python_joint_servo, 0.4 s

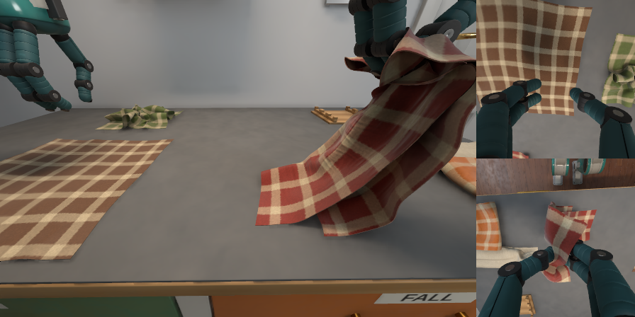R joints 113 71 -67 133 106 -91 -2, 356 -140 338, 1 0 -100, -1 100 0, 0, tips 0 -6 142, 12 8 145, -12 9 145. L joints 101 82 -72 109 -83 87 51, 485 279 283, 0 1 -100, 100 1 0, 40, tips 0 29 145, 12 -28 147, -12 -28 147. Torso joints 405. Base. Head 0 30. Camera 189 0 335, 87 0 -50, 0 -100 0
right.servo_j([1.976, 1.233, -1.165, 2.324, 1.857, -1.583, -0.026])
right.gripper.move(0.000)
right.move_thumb(0.000, -0.006, 0.142)
right.move_index(0.012, 0.008, 0.145)
right.move_middle(-0.012, 0.009, 0.145)
left.servo_j([1.766, 1.427, -1.252, 1.905, -1.444, 1.515, 0.896])
left.gripper.move(0.040)
left.move_thumb(0.000, 0.029, 0.145)
left.move_index(0.012, -0.028, 0.147)
left.move_middle(-0.012, -0.028, 0.147)
torso.move(0.405)
base.move(0.000, 0.000, 0.000)
head.move(0.000, 0.524)

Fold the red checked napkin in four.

right.servo_j([1.873, 1.418, -1.153, 2.383, 1.823, -1.555, -0.172])
right.move_thumb(0.000, 0.011, 0.133)
right.move_index(0.012, -0.007, 0.138)
right.move_middle(-0.012, -0.008, 0.137)
left.move_index(0.012, -0.028, 0.146)
left.move_middle(-0.012, -0.028, 0.146)
